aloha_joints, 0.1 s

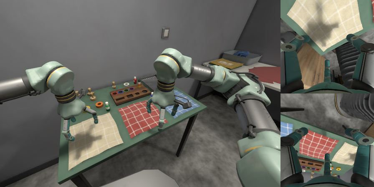R joints 93 49 -72 123 -127 135 115, 397 -222 175, -1 0 -100, -1 100 0, 106, tips 0 -64 147, 52 30 147, -52 30 147. L joints 102 30 -93 100 -115 110 -50, 490 120 142, 0 0 -100, 9 -100 0, 105, tips 0 64 147, 51 -30 147, -51 -30 147. Torso joints 260. Base. Head -19 35. Camera 109 -29 533, 78 -26 -57, -32 -95 0
[1.781, 0.519, -1.631, 1.754, -2.010, 1.928, -0.878, 0.74, 0.000, 0.064, 0.147, 0.051, -0.030, 0.147, -0.051, -0.030, 0.147, 1.628, 0.850, -1.249, 2.142, -2.211, 2.353, 2.011, 0.75, 0.000, -0.064, 0.147, 0.052, 0.030, 0.147, -0.052, 0.030, 0.147, 0.260, 0.000, 0.000, 0.000, -0.327, 0.604]

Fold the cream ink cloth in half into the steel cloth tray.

[1.764, 0.543, -1.627, 1.757, -2.029, 1.928, -0.783, 0.61, 0.000, 0.056, 0.147, 0.041, -0.024, 0.147, -0.041, -0.024, 0.147, 1.624, 0.773, -1.268, 2.089, -2.237, 2.338, 2.020, 0.62, 0.000, -0.056, 0.147, 0.042, 0.024, 0.147, -0.042, 0.024, 0.147, 0.260, 0.000, 0.000, 0.000, -0.327, 0.604]
